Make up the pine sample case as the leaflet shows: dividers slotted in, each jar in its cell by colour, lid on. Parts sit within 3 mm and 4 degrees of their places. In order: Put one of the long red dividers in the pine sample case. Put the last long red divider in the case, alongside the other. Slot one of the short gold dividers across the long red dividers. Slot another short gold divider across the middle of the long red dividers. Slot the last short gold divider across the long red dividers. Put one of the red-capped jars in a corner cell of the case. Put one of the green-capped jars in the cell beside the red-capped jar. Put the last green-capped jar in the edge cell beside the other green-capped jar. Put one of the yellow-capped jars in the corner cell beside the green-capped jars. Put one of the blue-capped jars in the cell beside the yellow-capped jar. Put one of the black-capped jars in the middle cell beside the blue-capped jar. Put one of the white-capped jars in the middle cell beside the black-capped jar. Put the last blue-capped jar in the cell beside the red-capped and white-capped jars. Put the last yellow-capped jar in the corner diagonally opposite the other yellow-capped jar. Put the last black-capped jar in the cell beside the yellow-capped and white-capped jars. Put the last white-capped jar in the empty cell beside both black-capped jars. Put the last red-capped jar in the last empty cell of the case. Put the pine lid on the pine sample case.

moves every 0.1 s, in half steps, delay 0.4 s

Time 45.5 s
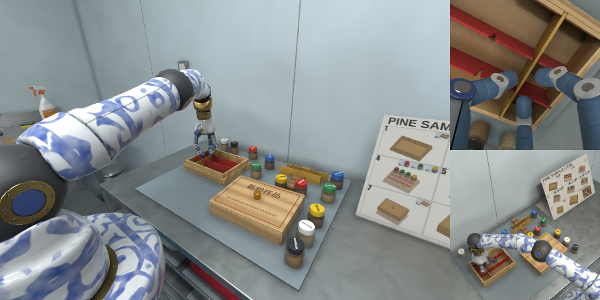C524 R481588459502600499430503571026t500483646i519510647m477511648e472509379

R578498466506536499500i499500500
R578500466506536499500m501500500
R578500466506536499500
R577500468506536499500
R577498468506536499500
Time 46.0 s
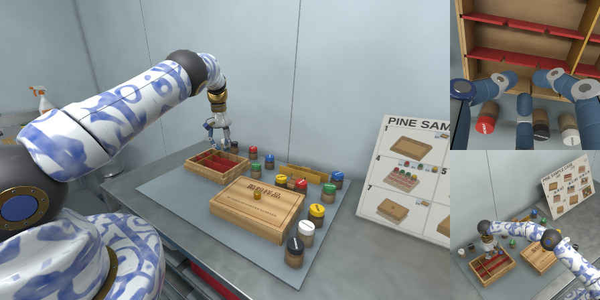C524 R500583451504600502458500591020t500483646i516509647m484509647e483503370

R578498466506536499500
R576498466506536499500
R576500466506536499500
R577500468508536500500e529510475
R577498468508534500500
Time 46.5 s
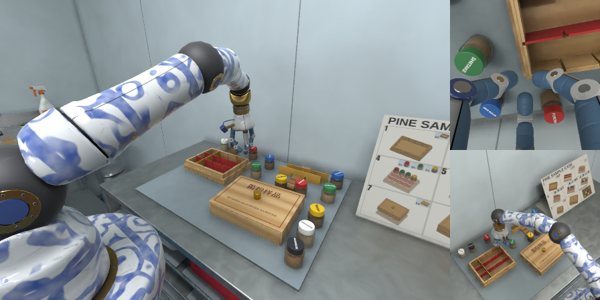C524 R521583442506600506491495599019t500483646i515509647m485509647e491501363

R578498466508534501500
R575500468508536501500
R577502468508536501500
R575506468508536501500
R569516470508534501500
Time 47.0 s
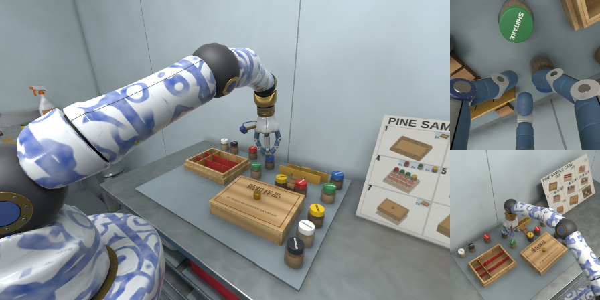C524 R543582433509599510525488596019t500483646i515509647m485509647e498504357

R557528476508530501500
R536534484506522499500
R515530495502514498500
R504518499
hold
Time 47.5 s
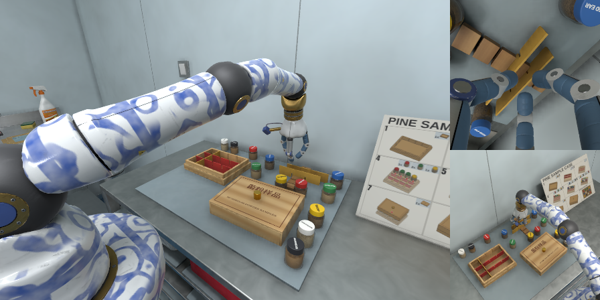C524 R563585425511598514555483582019t500483646i515509647m485509647e502515356

hold
hold
R498510502
R498522502
R500526500
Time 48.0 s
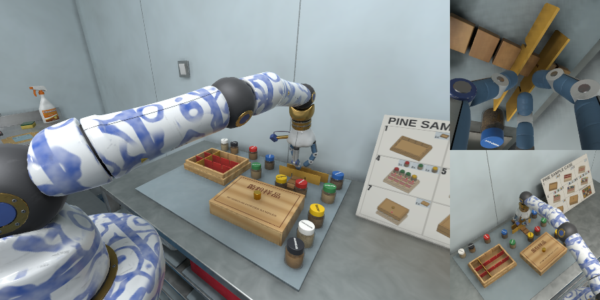C524 R566590424512598514562481576019t500483646i515509647m485509647e503517356

R500524500
R500520500
R500516500
R500510500
hold
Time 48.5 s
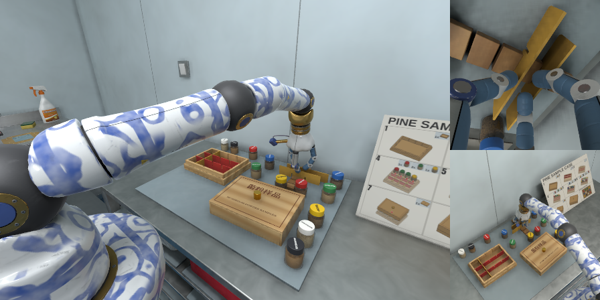C524 R566595424512598514562481576019t500483646i515509647m485509647e503520356

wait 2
Rt500505500i495497500m505497500
hold
Rt500505500i495497500m505497500
Rt500505500i495497499m505497499
Rt500505500i495497500m505497500
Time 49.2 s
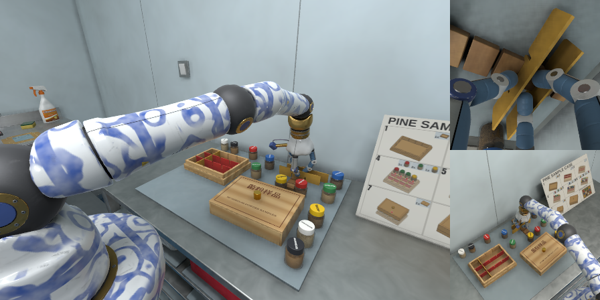C524 R566598424512598515562481576018t500483646i515509647m485509647e503521356

Rt500499500i495497500m505497500
Ri495496499m505497499
Rt500506497i494496496m506496496
Rt500514494i487492490m513492490
Rt500520490i480489484m520489484
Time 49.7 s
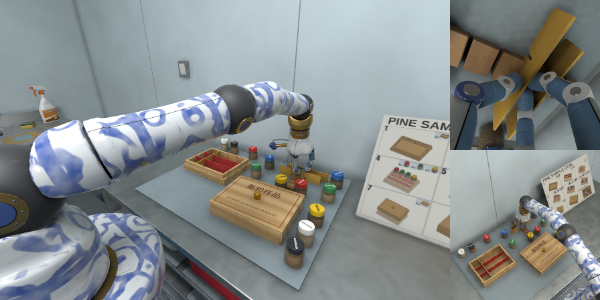C524 R566598424512598515562481576005t500489647i508506648m491506648e503521356

R500492500t500519490i480488484m520488484
R502476500
R500462500
R500454500
R500452500
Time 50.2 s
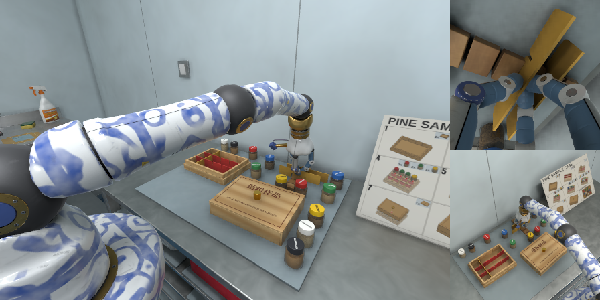C524 R566598424512598514562481576000t500490646i505504646m494504646e503521356

R498452500500498500500
R489456502498490500500
R476458508496480499500
R461466515494472499500
R448478519494468499500
